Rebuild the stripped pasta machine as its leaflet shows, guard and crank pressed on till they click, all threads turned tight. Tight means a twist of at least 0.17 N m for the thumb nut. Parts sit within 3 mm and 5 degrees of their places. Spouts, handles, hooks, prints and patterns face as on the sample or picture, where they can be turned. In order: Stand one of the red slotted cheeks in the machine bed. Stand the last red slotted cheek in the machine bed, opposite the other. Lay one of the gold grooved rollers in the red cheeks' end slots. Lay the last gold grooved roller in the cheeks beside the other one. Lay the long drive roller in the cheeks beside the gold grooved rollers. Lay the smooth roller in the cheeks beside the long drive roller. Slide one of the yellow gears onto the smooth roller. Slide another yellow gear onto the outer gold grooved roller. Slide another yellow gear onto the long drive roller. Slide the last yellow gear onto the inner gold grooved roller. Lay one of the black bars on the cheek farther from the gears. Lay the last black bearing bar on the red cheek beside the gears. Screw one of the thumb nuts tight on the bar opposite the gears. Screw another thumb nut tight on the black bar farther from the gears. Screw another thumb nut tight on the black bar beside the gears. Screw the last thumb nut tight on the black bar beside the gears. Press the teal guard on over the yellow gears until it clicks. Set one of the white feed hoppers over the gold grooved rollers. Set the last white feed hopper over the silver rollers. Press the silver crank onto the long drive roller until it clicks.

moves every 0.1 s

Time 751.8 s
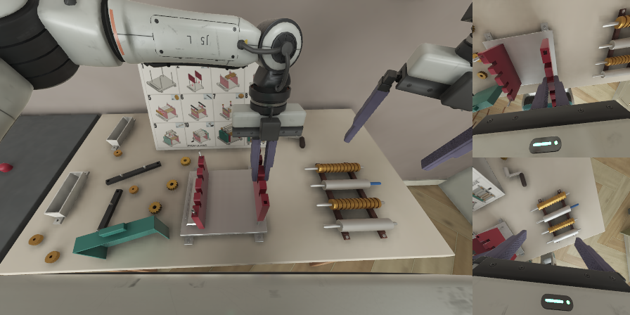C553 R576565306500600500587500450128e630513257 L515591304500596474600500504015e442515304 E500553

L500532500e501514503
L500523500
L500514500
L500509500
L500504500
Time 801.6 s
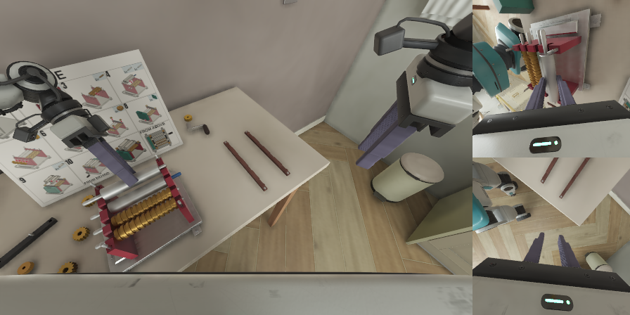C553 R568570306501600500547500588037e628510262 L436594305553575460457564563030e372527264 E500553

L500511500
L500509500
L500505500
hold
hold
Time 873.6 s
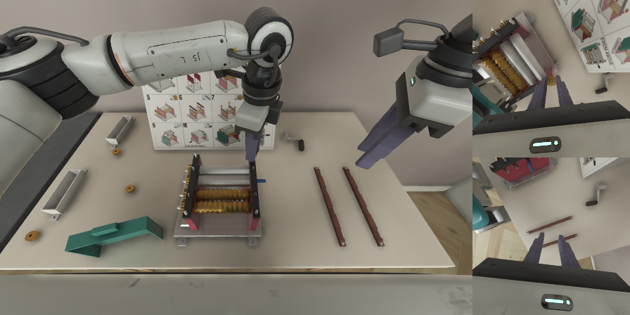C553 R568571306501600500547500588037e628510262 L511589322500600500549500587024e438528306 E500553

L500501500500558500500
L500501500500557500500
L500502500500557499500
L500502500500558499500
L500502500500558500500
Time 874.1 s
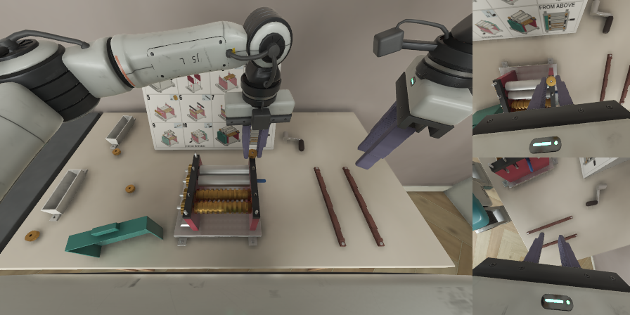C553 R568571306501600500547500588037e628510262 L511589322500600500600500508024e438529306 E500553

L500502501500558500500
L500502501500557500500
L500502501500557500500
L500502501500554500511
L500502501500534500500
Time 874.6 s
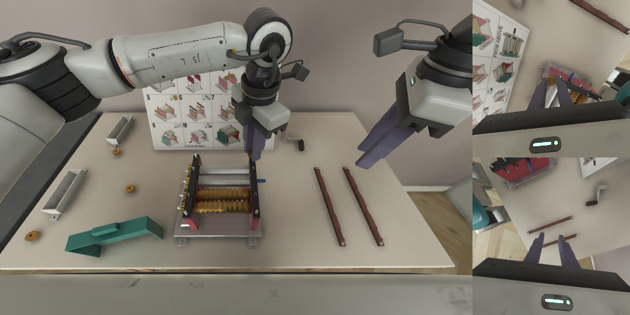C553 R568571306501600500547500588037e628510262 L511589322500600500546500411024e438530306 E500553

hold
hold
L500500500
hold
hold
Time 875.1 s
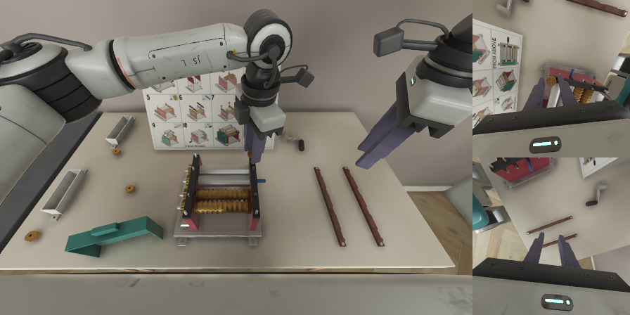C553 R568571306500600500547500588037e628510262 L511589322500600499537500407035e438530306 E500553

hold
L500500500500477500500
L500500500500454500500
L500500500500446500500
L500500500500446500500
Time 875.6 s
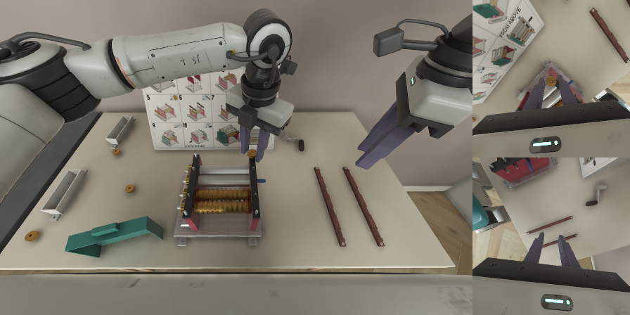C553 R568571306501600500547500588037e628510262 L511589322500600500579500439035e438529306 E500553

L500500500500445500500
L500500500500445500500
L500500500500445500500
L500500500500445500500
L500500500500445500500
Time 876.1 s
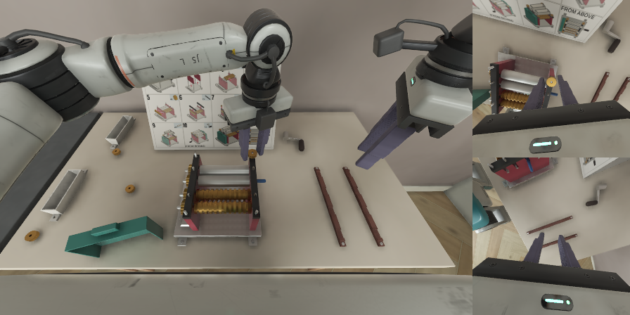C553 R568571306501600500547500588037e628510262 L511589323500600500588500547035e438529306 E500553

L500500500500445500500
L500500500500445500500
L500500500500445499500
L500500500500445499500
L500500500500445500500
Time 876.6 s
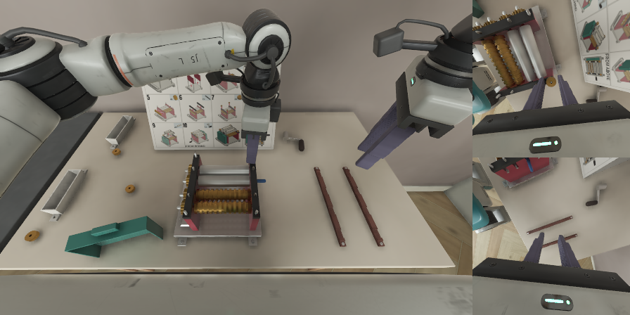C553 R568571306501600500547500588037e628510262 L511589323500600500504500600035e438528306 E500553

L501500500500445500500
L501500500500445500500
L500500500500446500500
L500500500500446500500
L500500500500445500500
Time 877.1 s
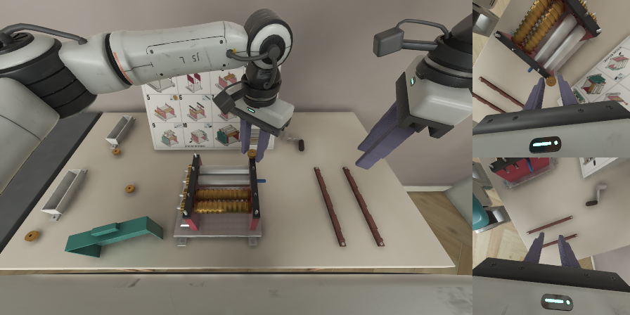C553 R568571306501600500547500588037e628510262 L511589323500600500416500555035e438527306 E500553

L500500500500445500500
L500500500500445500500
L499500500500445500500
L500500500500445500500
L500500500500445500500
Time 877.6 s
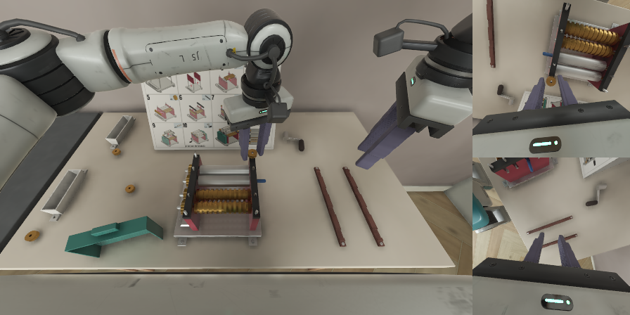C553 R568571306501600500547500588037e628510262 L511589323500600500410500456035e438526306 E500553

L500500500500445500500
L500500500500445500500
L500500500500445500500
L500500500500449500500
L500500500500468500500
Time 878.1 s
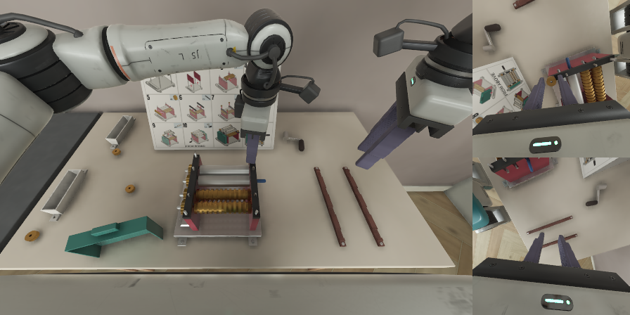C553 R568571306500600500547500588037e628510262 L511589323500600500486500401035e438525306 E500553

hold
hold
L500500500500500500465
hold
hold
hold
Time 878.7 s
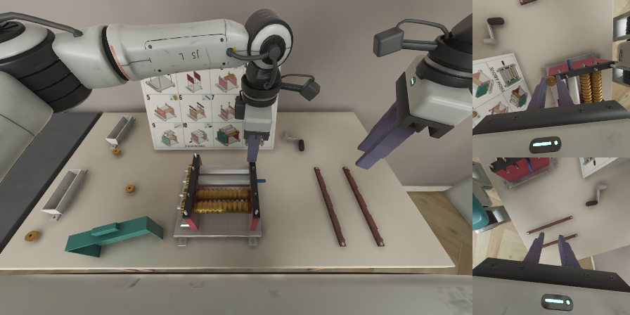C553 R568571306501600500547500588037e628510262 L511589322500600500490500400024e438525306 E500553

L500500500
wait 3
L500500500500523500500
L500500500500546500500
L500500500500554500500
L500500500500555500500
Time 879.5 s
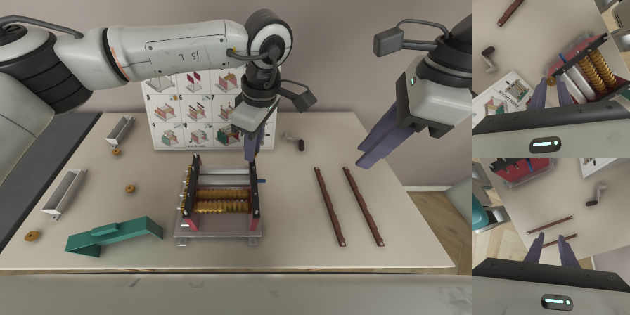C553 R568571306500600500547500588037e628510262 L511589322500600500440500420024e438526306 E500553

L500500500500555500500
L500500500500555500500
L500500500500555500500
L500500500500555500500
L500500500500555500500
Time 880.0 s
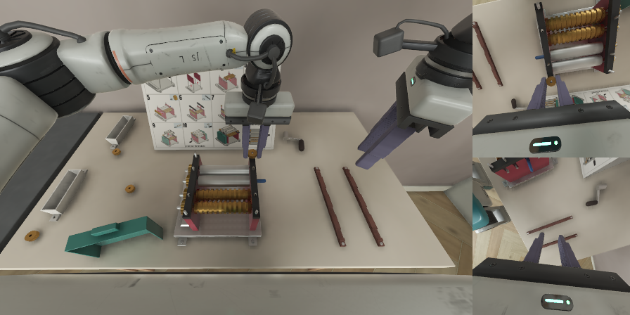C553 R568571306500600500547500588037e628510262 L511589323500600500401500511024e438527306 E500553

L499500500500555500500
L499500500500555500500
L499500500500555500500
L499500500500555500500
L500500500500555500500
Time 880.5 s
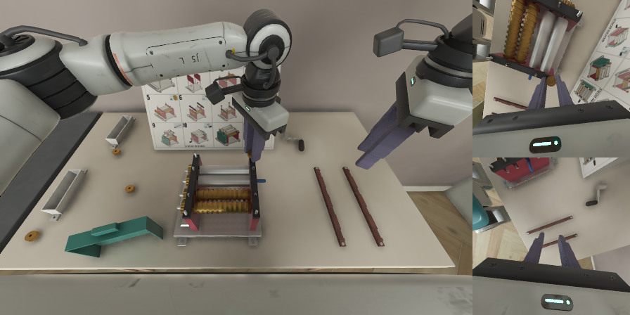C553 R568571306500600500547500588037e628510262 L511589322500600500459500591024e438528306 E500553

L500500500500555500500
L500500500500555500500
L500500500500555500500
L500500500500555500500
L500500500500555500500
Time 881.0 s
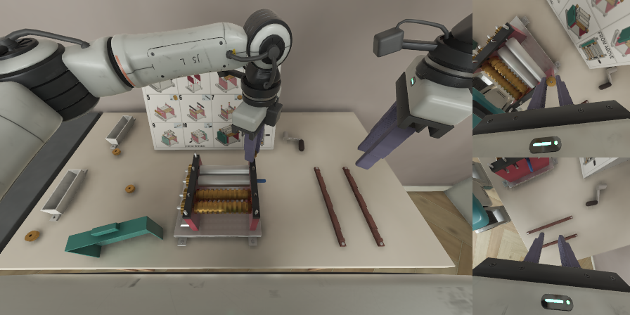C553 R568571306500600500547500588037e628510262 L511589322500600500558500582024e438529306 E500553

L500500500500555500500
L500500500500555500500
L500500500500555499500
L499500500500555499500
L499500500501555500500
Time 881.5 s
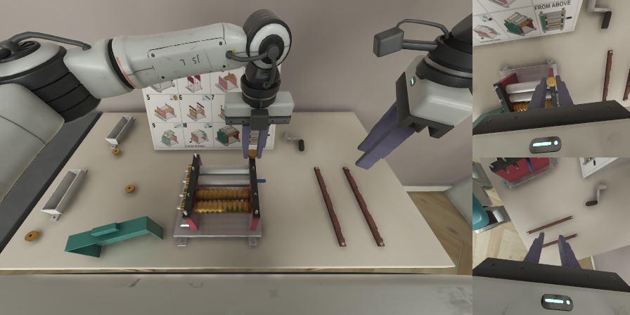C553 R568571306500600500547500588037e628510262 L511589322500600499600500492024e438529306 E500553

L499500500501555500500
L499500500500555500500
L499501500500555500500
L499501500500551500511
L499501500500532500500
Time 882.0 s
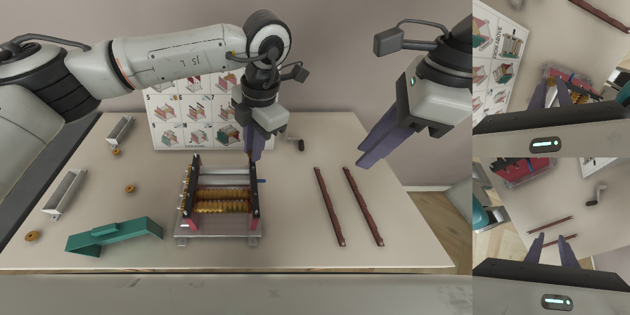C553 R568571306500600500547500588037e628510262 L511589322500600500545500411024e438530306 E500553

hold
hold
hold
L501499500
hold
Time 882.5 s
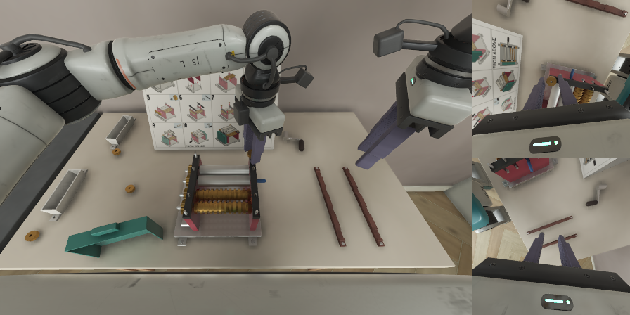C553 R568571306500600500547500588037e628510262 L511590322500600500537500407035e438530306 E500553

hold
L500500500
L500500500500497500500
L500500500500477500500
L500500500500456500500
L500500500500447500500
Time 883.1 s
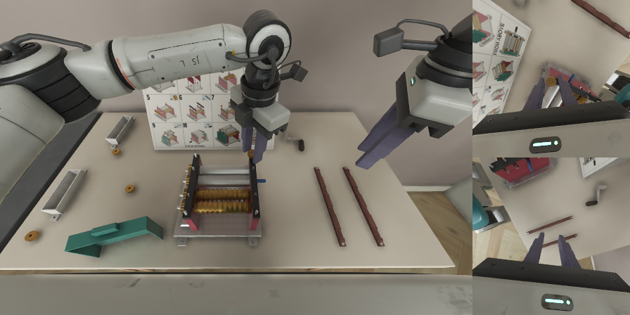C553 R568571306500600500547500588037e628510262 L511589322500600500565500424035e438530306 E500553

L500500500500446500500
L500500500500445500500
L500500500499445500500
L500500500499445500500
L500500500500445500500
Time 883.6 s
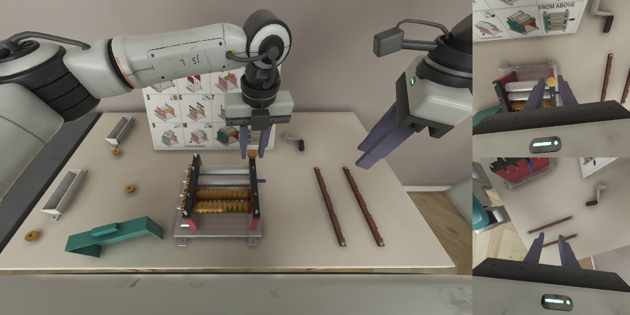C553 R568571306501600500547500588037e628510262 L511589323500600500598500518035e438529306 E500553

L500500500500445500500
L500500500500445500500
L500500500500445500500
L500500499500445500500
L500500500500445500500
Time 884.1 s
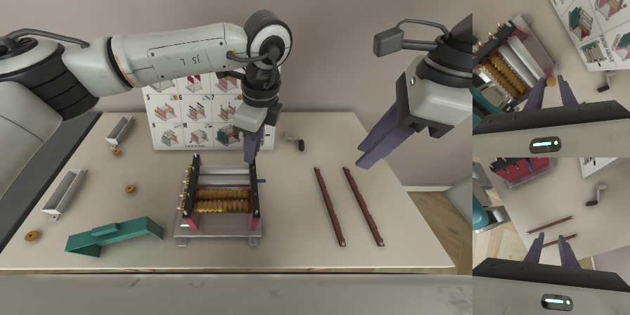C553 R568571306501600500547500588037e628510262 L511589322500600500535500594035e438529306 E500553

L500500500500445499500
L500500500500445499500
L500500500500445500500
L500500500500446500500
L500500500500446500500
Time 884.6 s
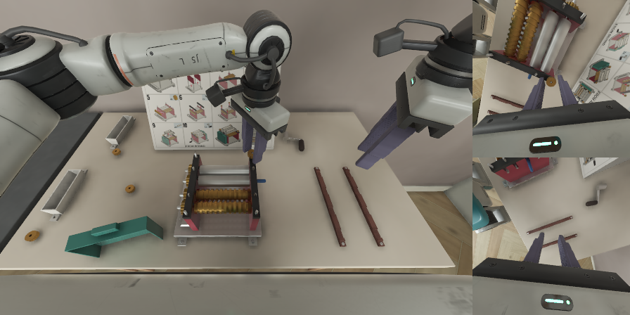C553 R568571306500600500547500588037e628510262 L511590322500600500437500578035e438528306 E500553

L500500500500445500500
L500500500500445500500
L500500500500445500500
L500500500499445500500
L500500500499445500500
